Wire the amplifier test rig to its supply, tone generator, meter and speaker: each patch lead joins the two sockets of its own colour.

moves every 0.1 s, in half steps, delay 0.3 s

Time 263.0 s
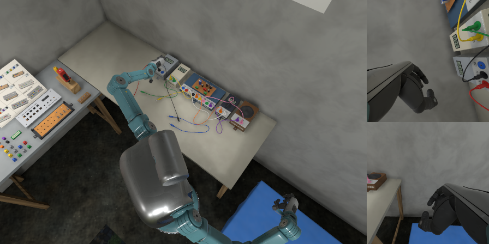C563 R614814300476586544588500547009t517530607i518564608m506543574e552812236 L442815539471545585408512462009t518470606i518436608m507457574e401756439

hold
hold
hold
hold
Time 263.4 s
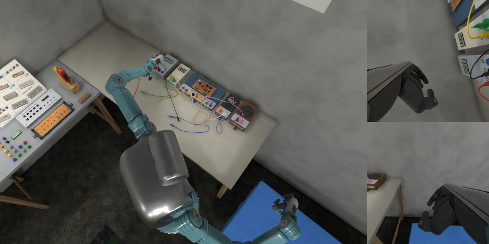C563 R614814300476586544588500547009t517530607i518564608m506543574e552812236 L442812539471545585408511462009t518470606i518436608m507457574e400754438

L500504500
L500508500501498502500
L500514500501496504500e498516504
L500520497501494507500e500520506
L500526497501492510500e501524507
L500534494501490513500e505524509
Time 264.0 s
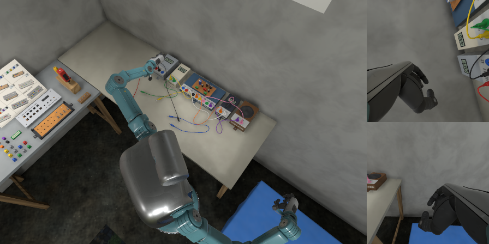C563 R614814300476586544588500547009t517530607i518564608m506543574e552812236 L442813539469544585408511461009t518470606i518436608m507457574e400755438

L502540490498490515500e506526510
L504550483494490521500e508532512
L506556479490490525500e512534514
L509562471485490529500e516538515
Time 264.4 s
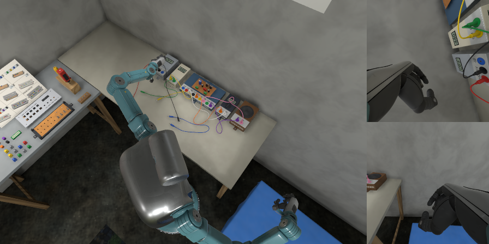C563 R614814300476586544588500547009t517530607i518564608m506543574e552812236 L442819538461541583410504456009t518470606i518436608m507457574e401761440

L515566463481492536500e519538515
L522570452475496541500e526536517
L528572441467502545500e530536519
L534570433460508548500e534536515
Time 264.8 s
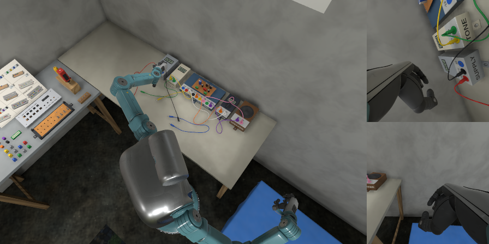C563 R614814300476586544588500547009t517530607i518564608m506543574e552812236 L443829534450539577414487451009t518470606i518436608m507457574e403766442

L542564423454516551500
L547558414450524552500
L550550406445532553500
L554540400440540553500e550524518
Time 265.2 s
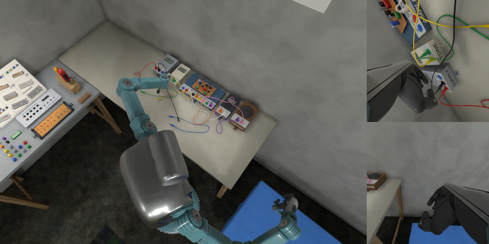C563 R614814300476586544588500547009t517530607i518564608m506543574e552812236 L448844521438537569424450458009t518470606i518436608m507457574e409774446

L557528395436548551500e555510518
L556516388432554546500e560504517
L551508379428560545500e557504514
L544500371424560540500e555502511
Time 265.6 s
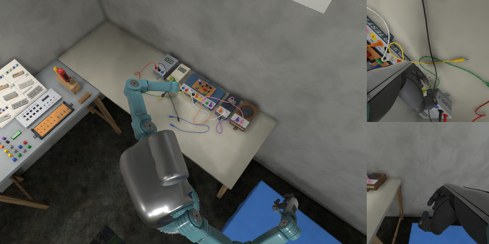C563 R614814300476586544588500547009t517530607i518564608m506543574e552812236 L460856499440541568450414508009t518470606i518436608m507457574e421780450

L534490372423556533500e553496509
L525482377426548528500e545498506
L515476386432540522500e541496504
L506474397438534520500e535494504
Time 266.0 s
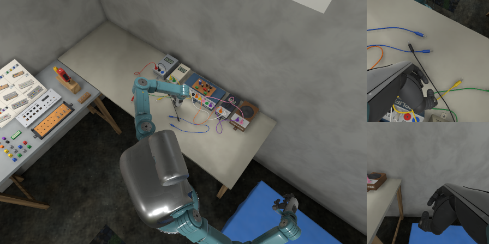C563 R614814300476586544588500547009t517530607i518564608m506543574e552812236 L469858476452557567487420559009t518470606i518436608m507457574e429780452

L500472409445528516500e531494502
L498472422452522515500e523496502
L496472435458516513500e524496500
L495474446465512512500e521496500
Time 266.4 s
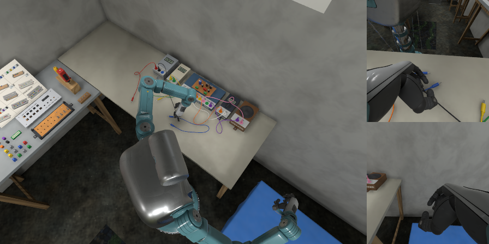C563 R614814300476586544588500547009t517530607i518564608m506543574e552812236 L473853449459580544525464590009t518470606i518436608m507457574e439779453

L497478460473510508500
L496486474481506506500
L497492484490504504500
L499496493
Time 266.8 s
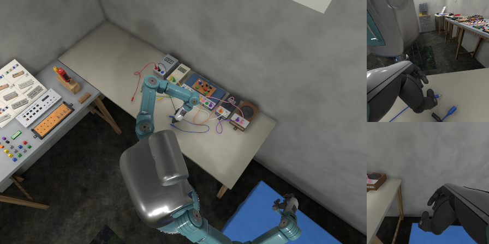C563 R614814300476586544588500547009t517530607i518564608m506543574e552812236 L472848436456586527538490592009t518470606i518436608m507457574e443778453

hold
hold
L500536500
L500572500
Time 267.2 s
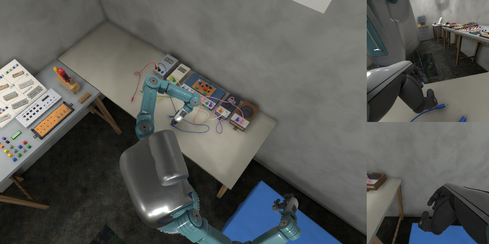C563 R614814300476586544588500547009t517530607i518564608m506543574e552812236 L472846432455587521541500591009t518470606i518436608m507457574e444778453

L498588501
L501588502e532532494
L500586500e533532492
L500580500e529532491
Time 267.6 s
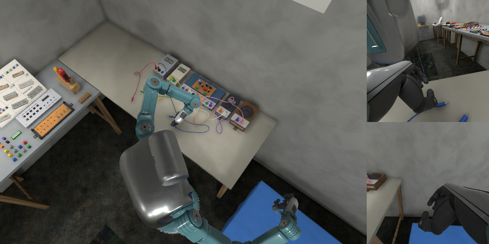C563 R614814300476586544588500547009t517530607i518564608m506543574e552812236 L472853432454586521541500591009t518470606i518436608m507457574e446781453

L500552500
hold
hold
hold
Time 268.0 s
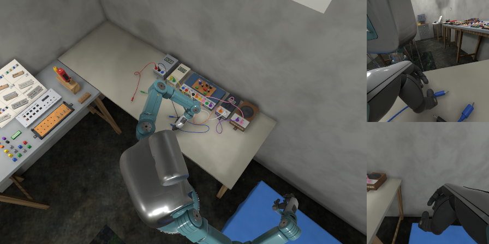C563 R614814300476586544588500547009t517530607i518564608m506543574e552812236 L472872432454586521541500591009t518470606i518436608m507457574e453789451

hold
L488512508
L479524516
L479530516
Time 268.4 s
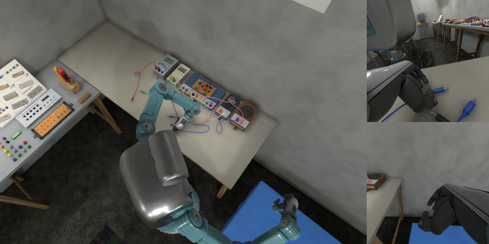C563 R614814300476586544588500547009t517530607i518564608m506543574e552812236 L472873432454587521541500591009t518470606i518436608m507457574e453789451

L487528509
L493524504
L498518501
hold
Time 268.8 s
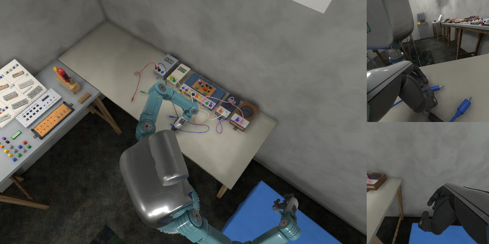C563 R614814300476586544588500547009t517530607i518564608m506543574e552812236 L469877434454587521541500591009t518470606i518436608m507457574e452791450

hold
hold
Lt499500501
Lt499495501i500504501
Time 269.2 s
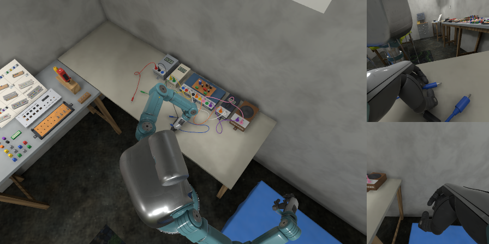C563 R614814299476586544588500547009t517530607i518564608m506543574e552812236 L468880434454586521541500591009t518470606i518436607m507457574e453793450

hold
Lt499496500i500504500
L498506501t499498500i500505500
Lt499498500
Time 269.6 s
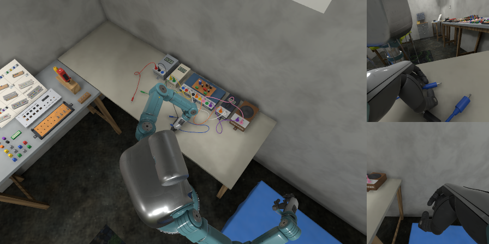C563 R614814299476586544588500547009t517530607i518564608m506543574e552812236 L468880434454587521541500591006t519468607i518438608m507457574e453793450

Lt499498500i500502501
Lt499501499i500500499
Lt499499498i500502498m500500497
L498504501i500502499
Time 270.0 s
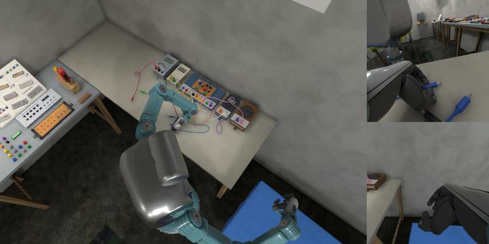C563 R614814299476586544588500547009t517530607i518564608m506543574e552812236 L468880434454587521541500591002t519466607i518442607m507457574e453793450

L500498503t499498499m500500497
L501494502i500502500m500500497
L500488500t500498500m500500497
L500482500t500499500i500502500m500500497
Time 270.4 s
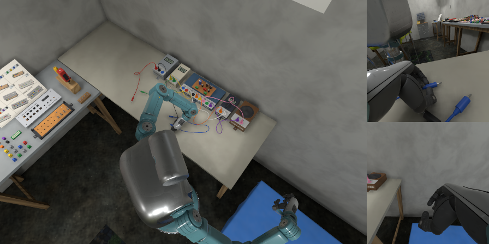C563 R614814300476586544588500547009t517530607i518564608m506543574e552812236 L468881434454587521541500591001t518466605i519442606m507457572e453793450

L500478500m500499498
L500472500
L500466500
L500472500
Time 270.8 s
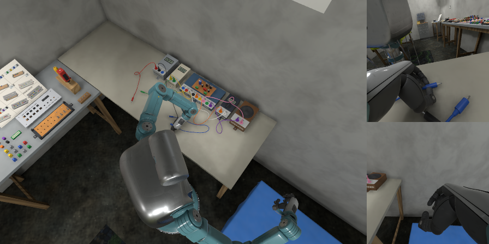C563 R614814300476586544588500547009t517530607i518564608m506543574e552812236 L468878435455587521541500591001t518466606i518442607m507457568e451791451

L500486500
hold
L500500500
hold
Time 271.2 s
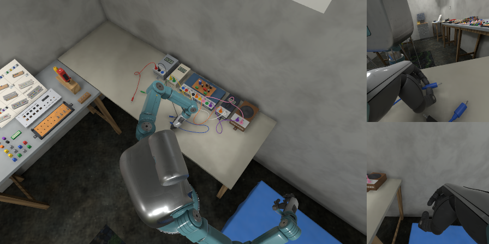C563 R614814300476586544588500547009t517530607i518564608m506543574e552812236 L468872435455587521541500591002t518466606i518442608m507456567e449788451

L500484503497498497500t501496499i501504498m500500501
L501452507496496490500t501494498i501507497m500500499
L502422514494492478500t501493497m500500498
L503402524494488468500m500500497
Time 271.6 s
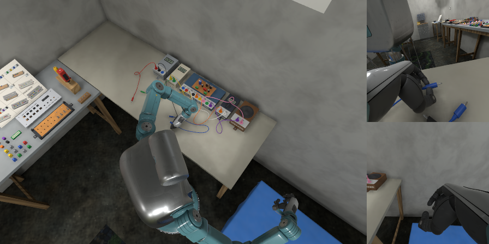C563 R614814300476586544588500547009t517530607i518564608m506543574e552812236 L468871435455587520541500591001t518466606i518443608m507456567e448788452

L504396531491484463500t500492496i501507496m500500497
L505396536490484458500t501490496i502508496m500499498
L506402537489482454500t501489495i502510495
L505406536488480452500t501488494i502511494
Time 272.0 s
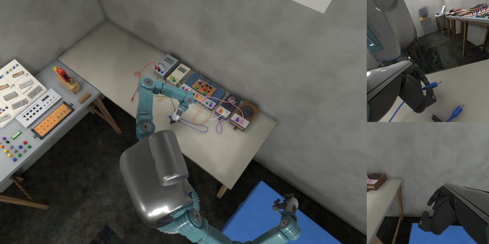C563 R614814300476586544588500547009t517530607i518564608m506543574e552812236 L469852439473595513533497594000t518465606i519444607m507456564e430779452

L503410534488480452500t501486492i502513492
L503414534489480451500t502485491i503514491m500500499
Re501500502 L503418534488482450500e440506470
L504420531488482450500
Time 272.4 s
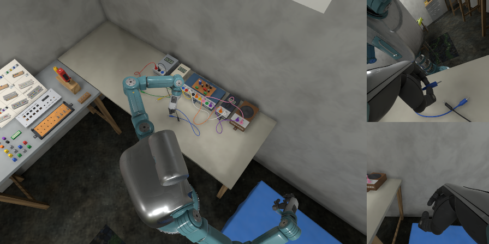C563 R614814300476586544588500547009t517530607i518564608m506543574e552812236 L472832446506600503518496598000t519464606i519444608m507455563e411774447

L505422530488480450500
L502424530488480450500
L502424530488480450500t500489494i502511493
L504426529488480450500t500494497i502507496
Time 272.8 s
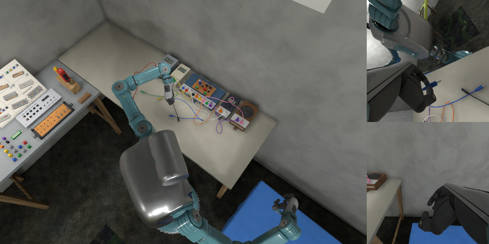C563 R614814300476586544588500547009t517530607i518564608m506543574e552812236 L473817452537593498505500600000t519464606i519444608m507455562e402775442

L507426529488480450500i500507496
L507424529488480450500
L507424529488480450500
L507424529489480448500t501492496
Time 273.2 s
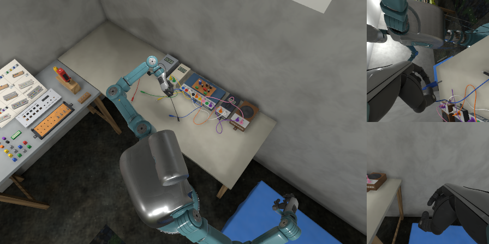C563 R614814300476586544588500547009t517530607i518564608m506543574e552812236 L475800458568573499492509599000t519465606i521444608m507455562e395777437

L508422530489480448500t500493497i501506497e496532493
L508420530489480451500e505546496
L511416530489482451500e517558501
L512412532488482452500t501493497e524554506
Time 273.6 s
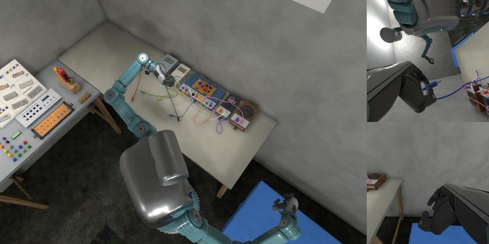C563 R614814300476586544588500547009t517530607i518564608m506543574e552812236 L478782464590543505484522596000t519465606i519444607m507455562e391781434

L512410532490482455500e532546512
L514410531491484460500t501492496i502507496e533532516
L511418528492488467500t500493497i501506497e531516518
L510432523495490476500t500492496i501508496e526504517
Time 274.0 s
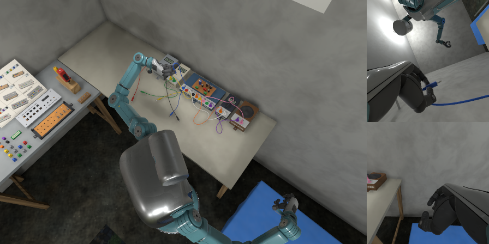C563 R614814300476586544588500547009t517530607i518564608m506543574e552812236 L480763471598512516481537591000t519465606i519444608m507455562e394791434

L506450516497494484500t501490495i502509495e520500514
L504478507499496493500t500493497i501506497
hold
Li500507496
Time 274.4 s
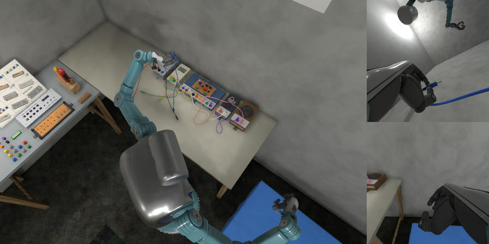C563 R614814300476586544588500547009t517530607i518564608m506543574e552812236 L483745478597491524483545587000t519465606i519444608m507455562e402795438

Lt501493497
hold
hold
hold
